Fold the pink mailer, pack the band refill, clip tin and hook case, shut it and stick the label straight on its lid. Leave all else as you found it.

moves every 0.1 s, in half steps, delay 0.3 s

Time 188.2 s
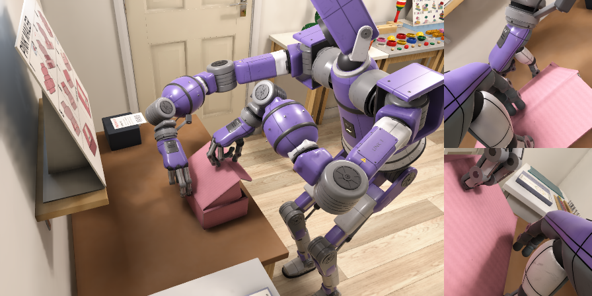C536 R477671430508598481536479409065t515507624i524586626m506586626r490540566e504626520 L508652439499600500595501530037t515479624i523427626m506427625r490459566e568626383

Ri500500499 L498510499491500529500i500499500
R502502501502500501500 L493514496490500531500
L488518493492500525500
R503502500500500500500t501500500i501501500 L480518489497500510500t500497500
Rt502500500 L478518489500500500500
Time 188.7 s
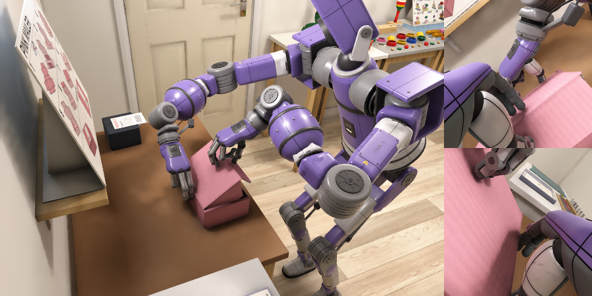C536 R478674431508598480535479409064t514507624i523586626m506586626r490540566e505627521 L508653439484599495594517529038t515481624i523428625m506427625r490459566e571628382

L479514491502500494500t499494500
L488512493t499492500
L495510496497500503500t499490500
Rt503499500 L503514500494500513500t499488499e509508495
Ri502500501 L509518502494500523500t499488499e516516493
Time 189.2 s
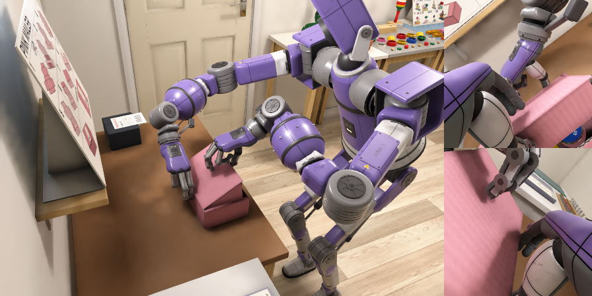C536 R478674431507598480535479409064t514508624i523587625m506586626r490540566e505627521 L504657437476597493593525528043t515485625i523427625m506427625r490459566e573631381

L515522504493502528500t500489499
L519526508491502526500
L521522509493502521500m500501500
L516516508496502515500i501502500
L511510506498500509500i501504500m500504499
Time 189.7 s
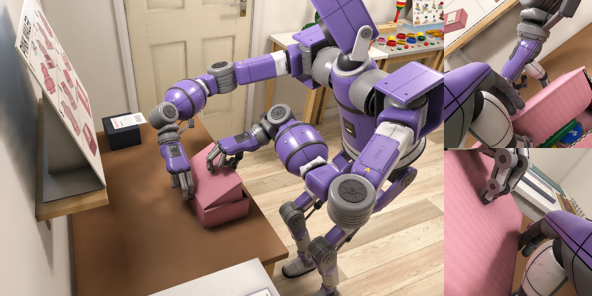C536 R478674431507598480535479409064t515507624i524587626m506586626r490540566e505627521 L505660437464593489589537527038t514479625i523426625m506426625r490459566e575634380

Lt500495499
Rt499500500 Li500506500m500506499
Ri500500499 Lt501496499
Li499507500m500507499
Ri499500499 L500502500501500496500t501496499i499507499m500507498
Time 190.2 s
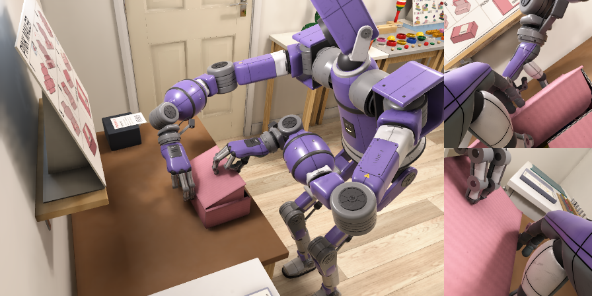C536 R479674431507598481535479409065t517507624i525587626m506586626r490540566e505627521 L508663439453587486584549525039t515477625i524424626m506423626r490459566e578639380

Ri499500500 L502504501502498491500
L503504503506496484500i499507498m499507498
L506504505508492475500m499507498e478488511
L505502507510492469500
L503504505511492465500t500493498
